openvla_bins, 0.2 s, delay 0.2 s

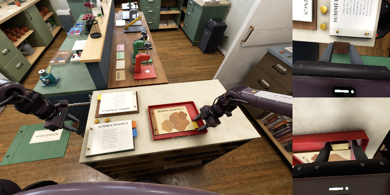R 305 159 706, -36 63 69, 13 77 -63, 54. L -355 137 594, 34 56 76, 13 77 -63, 39. Base. Head 4 50. Camera 665, 0 -63 -77

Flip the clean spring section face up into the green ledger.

129 113 109 128 128 128 124 128 128 128 128 128 128 60 128 128 128 128 128
